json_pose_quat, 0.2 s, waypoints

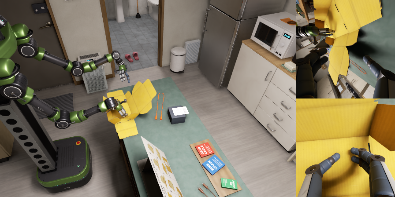R 667 -129 863, 44 0 -90, 7 -100 3, 26, tips 0 -22 146, 12 20 146, -12 21 145. L 735 152 966, 6 -82 -56, 49 51 -70, 88, tips 0 53 146, 12 -53 147, -12 -52 146. Base. Camera 598 -1238 2064, 17 70 -69, 97 -25 -2
{"right": {"position": [0.667, -0.129, 0.863], "rotation": [0.007, 0.974, 0.039, 0.224], "gripper": 0.026, "thumb": [0.000, -0.022, 0.146], "index": [0.012, 0.020, 0.146], "middle": [-0.012, 0.021, 0.145]}, "left": {"position": [0.735, 0.152, 0.966], "rotation": [0.143, 0.214, 0.858, -0.444], "gripper": 0.088, "thumb": [0.000, 0.053, 0.146], "index": [0.012, -0.053, 0.147], "middle": [-0.012, -0.052, 0.146]}, "base": [0.000, 0.000, 0.000]}

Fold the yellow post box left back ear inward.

{"right": {"position": [0.665, -0.129, 0.848], "rotation": [-0.003, 0.975, 0.037, 0.218], "gripper": 0.031, "index": [0.012, 0.021, 0.147], "middle": [-0.012, 0.030, 0.151]}, "left": {"position": [0.720, 0.143, 0.917], "rotation": [0.200, 0.276, 0.772, -0.536], "gripper": 0.090, "thumb": [0.000, 0.054, 0.145], "index": [0.012, -0.054, 0.147]}}
